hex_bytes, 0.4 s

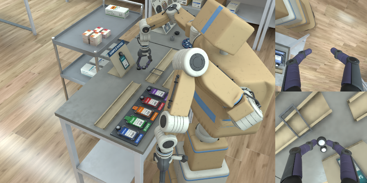R 40 1148 1557, 0 100 0, -92 0 -40, 24, tips 0 -19 146, 0 21 146. L 91 978 610, 0 100 0, -9 0 -100, 53, tips 0 35 146, 0 -35 147. Base. Camera 1204, 0 66 75, 100 0 0

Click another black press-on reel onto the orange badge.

C19ADE77A8068015C1ED080080080080080080080080080080080080093D800800800800800800800800800
